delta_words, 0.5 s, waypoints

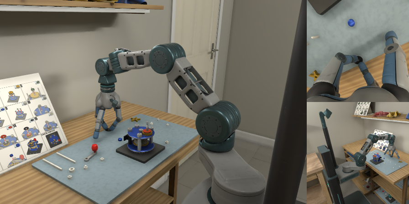R -180 476 1056, 0 100 0, -94 0 34, 10, tips 0 -14 158, 105 0 153, 0 16 158, -103 0 153. Base. Camera 507, 1 32 95, 100 -2 0

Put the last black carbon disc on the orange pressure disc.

R right 18 up 38 near 20 ccw 3 close 10t500510495i498500501m500485492r505500503 B500500500
